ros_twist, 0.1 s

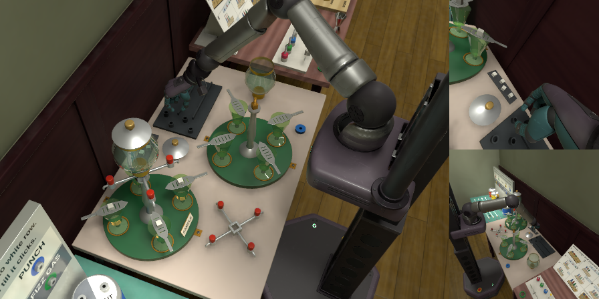R 663 -40 156, -1 0 -100, 83 55 -1, 12, tips 16 27 124, 16 65 124, 6 43 73, -10 40 65, -21 39 59. Base. Camera 70 818 1335, 25 -53 -81, -89 -45 2

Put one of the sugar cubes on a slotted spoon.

twist: {linear: {x: 0.132, y: 0.112, z: -0.147}, angular: {x: 0.00, y: 0.02, z: -0.61}}
gripper: {position: 0.016}
thumb: {thumb_x: 0.000, thumb_y: 0.000, thumb_z: 0.000}
index: {index_x: -0.003, index_y: 0.012, index_z: 0.003}
middle: {middle_x: 0.000, middle_y: 0.000, middle_z: 0.000}
ring: {ring_x: 0.000, ring_y: 0.000, ring_z: 0.000}
little: {little_x: 0.000, little_y: 0.000, little_z: 0.000}
cmd_vel: {linear: {x: 0.000, y: 0.000}, angular: {z: 0.00}}
